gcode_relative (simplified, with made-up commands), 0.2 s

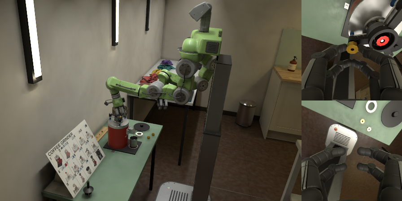R 259 -71 1019, 0 0 -100, 42 -91 0, 20, tips 19 -18 131, 18 18 130, -18 18 130, -18 -18 130. L 497 113 995, -26 -10 -96, 34 -94 0, 17, tips 19 18 145, 18 -16 146, -18 -6 143, -18 5 143. Base. Camera -52 1595 1811, 21 -89 -40, -96 -26 7

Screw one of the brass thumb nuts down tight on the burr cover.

T1 G91 G1 X-0.3 Y-0.3 Z0.1 A0.0 B0.0 C0.0 S20.1
T2 G91 G1 X0.3 Y6.5 Z-0.7 A-0.1 B-0.2 C-24.5 S2.8
T2 M100 (thumb) 0.0 2.2 1.2
T2 M100 (index) 0.0 -2.7 2.1
T2 M100 (middle) 0.0 -1.7 0.8
T2 M100 (ring) 0.0 1.7 0.8
